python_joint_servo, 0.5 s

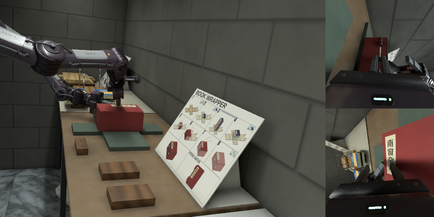R joints 69 1 -58 40 -59 -3 -64, 670 121 149, 21 69 -69, -1 -71 -71, 60. L joints 59 45 -111 70 41 13 -14, 662 163 86, 76 -65 -7, -1 -12 99, 10. Torso joints 741. Base. Camera 364 -1248 457, 35 90 -24, 93 -34 11
right.servo_j([1.208, 0.023, -1.009, 0.696, -1.025, -0.052, -1.112])
right.gripper.move(0.060)
left.servo_j([1.036, 0.779, -1.930, 1.221, 0.717, 0.234, -0.241])
left.gripper.move(0.010)
torso.move(0.741)
base.move(0.000, 0.000, 0.000)

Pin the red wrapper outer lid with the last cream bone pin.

right.servo_j([1.207, 0.021, -1.010, 0.691, -1.025, -0.051, -1.113])
left.servo_j([1.036, 0.744, -1.914, 1.173, 0.698, 0.242, -0.226])
left.gripper.move(0.000)
